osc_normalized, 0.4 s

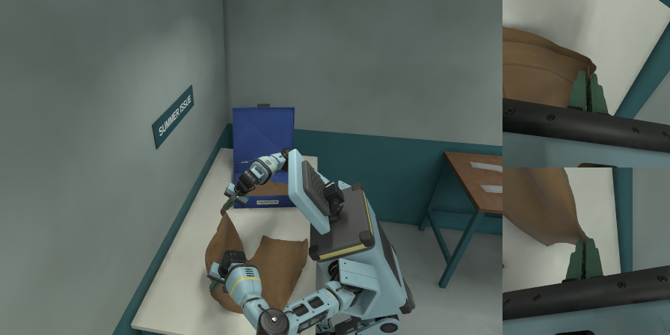R 611 -142 257, 52 0 -86, 86 -1 52, 2. L 594 217 121, 45 0 -89, 89 2 45, 4. Base. Camera 304 1046 1292, 13 -82 -55, -99 -16 1

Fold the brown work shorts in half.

[-0.071, -0.005, 0.048, -0.003, -0.003, 0.006, 0.96, -0.045, -0.007, 0.053, 0.005, -0.076, -0.001, 0.97, 0.000, 0.000, 0.000]
